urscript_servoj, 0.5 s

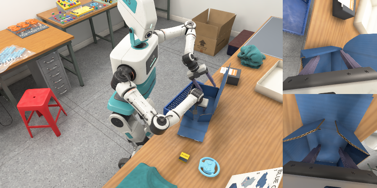R joints 66 28 -80 98 -101 64 -21, 444 25 19, 3 49 -87, -100 5 0, 78. L joints 92 50 -107 131 -138 74 7, 477 177 83, 60 -1 -80, 80 10 59, 89. Torso joints 315. Base. Camera 517 -1008 1058, -31 67 -67, 93 37 -6
servoj([1.1466, 0.4939, -1.3988, 1.7165, -1.7645, 1.1087, -0.3732]) # right
rq_move(100) # right
servoj([1.6002, 0.8721, -1.8738, 2.2867, -2.4014, 1.2997, 0.1224]) # left
rq_move(77) # left
set_torso([0.315])
set_base([0.000, 0.000, 0.0000])

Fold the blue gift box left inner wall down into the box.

servoj([1.1300, 0.5052, -1.4178, 1.7121, -1.7871, 1.1025, -0.3805]) # right
servoj([1.6105, 0.9068, -1.8803, 2.2896, -2.3932, 1.3013, 0.0876]) # left
rq_move(76) # left
set_torso([0.314])
set_base([0.000, 0.000, 0.0001])
